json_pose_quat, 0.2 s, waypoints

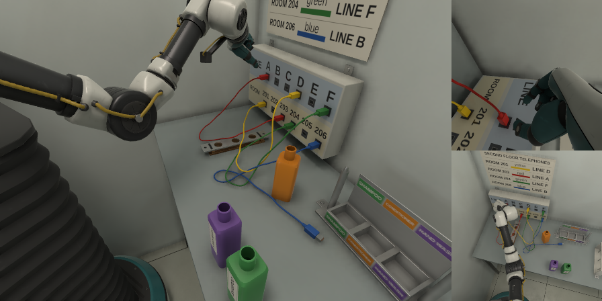R 697 -295 241, 61 -36 -71, 55 83 5, 17, tips 16 24 124, 15 69 125, 6 44 74, -10 41 66, -21 39 59. Base. Camera 39 -631 442, 66 45 -60, 54 -84 -2
{"arm": {"position": [0.697, -0.295, 0.241], "rotation": [0.372, 0.275, 0.882, -0.089], "gripper": 0.017, "thumb": [0.016, 0.024, 0.124], "index": [0.015, 0.069, 0.125], "middle": [0.006, 0.044, 0.074], "ring": [-0.010, 0.041, 0.066], "little": [-0.021, 0.039, 0.059]}, "base": [0.000, 0.000, 0.000]}

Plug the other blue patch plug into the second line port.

{"arm": {"position": [0.697, -0.296, 0.241], "rotation": [0.372, 0.275, 0.882, -0.088], "thumb": [0.015, 0.024, 0.124], "middle": [0.006, 0.043, 0.074], "ring": [-0.010, 0.041, 0.065]}, "base": [0.000, 0.001, -0.013]}
